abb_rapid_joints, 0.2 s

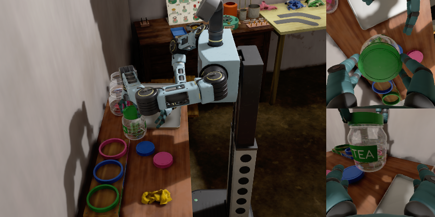R joints 49 48 -124 110 -71 -64 -142, 389 -88 93, 84 51 -18, 52 -85 0, 112, tips 19 -81 122, 19 81 121, -19 81 121, -19 -81 121. L joints 84 16 -93 88 -95 85 -134, 459 1 205, 0 0 -100, -90 44 0, 82, tips 21 47 131, 19 -51 132, -19 -50 131, -19 49 132. Torso joints 877. Base. Camera 204 1459 1272, 6 -81 -59, -100 -3 -6
T_ROB_R: MoveAbsJ [49.4,47.7,-124.1,110.4,-70.6,-63.9,-142.3], vmax, fine, tool0;
T_ROB_R: g_MoveTo 111.7;
T_ROB_R: Set_thumb [18.7,-81.5,121.6];
T_ROB_R: Set_index [18.6,81.0,121.4];
T_ROB_R: Set_middle [-18.6,81.0,121.4];
T_ROB_R: Set_ring [-18.6,-80.9,121.4];
T_ROB_L: MoveAbsJ [84.2,15.9,-93.3,88.2,-95.2,84.8,-133.8], vmax, fine, tool0;
T_ROB_L: g_MoveTo 81.9;
T_ROB_L: Set_thumb [20.6,47.0,131.0];
T_ROB_L: Set_index [18.6,-51.1,131.7];
T_ROB_L: Set_middle [-18.6,-49.9,131.4];
T_ROB_L: Set_ring [-18.6,48.6,131.7];
Set_torso [876.8];
Set_base [0.0,0.0,0.0];

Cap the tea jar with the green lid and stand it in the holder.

T_ROB_R: MoveAbsJ [48.4,53.2,-122.5,110.9,-68.6,-67.9,-140.3], vmax, fine, tool0;
T_ROB_R: Set_thumb [18.7,-81.6,121.4];
T_ROB_R: Set_index [18.6,81.4,121.0];
T_ROB_R: Set_middle [-18.6,81.8,121.3];
T_ROB_R: Set_ring [-18.6,-81.3,121.0];
T_ROB_L: MoveAbsJ [84.5,23.0,-92.8,91.0,-95.2,85.2,-121.5], vmax, fine, tool0;
T_ROB_L: g_MoveTo 66.3;
T_ROB_L: Set_thumb [18.0,13.2,126.1];
T_ROB_L: Set_index [22.6,3.9,119.7];
T_ROB_L: Set_middle [-14.6,4.1,118.4];
T_ROB_L: Set_ring [-14.6,-3.4,118.8];
Set_base [0.1,-0.1,0.0];
